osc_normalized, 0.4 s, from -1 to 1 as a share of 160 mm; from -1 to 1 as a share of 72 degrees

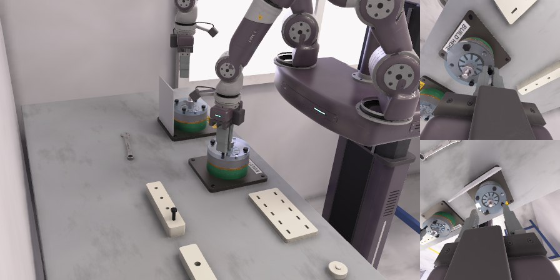R 348 -379 1053, 0 0 -100, -33 -94 0, 56. L 364 -36 960, 0 0 -100, 81 59 0, 12. Base. Camera 844 872 1527, -38 -79 -47, -91 41 6

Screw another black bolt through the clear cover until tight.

[-0.002, 0.001, 0.001, 0.000, 0.000, 0.000, -0.19, -0.002, 0.001, -0.052, 0.000, 0.000, 0.000, 1.00, 0.000, 0.000, 0.000]
